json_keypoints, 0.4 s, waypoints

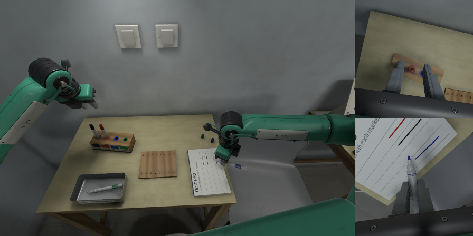R 411 -271 828, -9 -8 -99, 71 -71 0, 13. L 659 230 1006, 43 -5 -90, -11 -99 0, 30. Base. Head -11 46. Camera 134 -16 1417, 68 -14 -72, -20 -98 0
{"right": {"points": [421.2, -260.8, 947.2, 398.9, -259.0, 828.1, 422.2, -282.4, 828.0]}, "left": {"points": [606.9, 236.0, 1113.6, 655.8, 204.6, 1005.7, 661.5, 254.8, 1005.5]}, "base": [0.0, 0.0, 0.000], "head": [-0.201, 0.800]}

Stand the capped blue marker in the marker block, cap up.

{"right": {"points": [481.5, -332.0, 955.1, 484.7, -290.9, 842.0, 501.7, -301.7, 840.3]}, "left": {"points": [578.2, 103.4, 1065.5, 616.5, 62.4, 956.5, 633.9, 109.7, 956.4]}, "base": [0.1, 0.0, 0.000]}
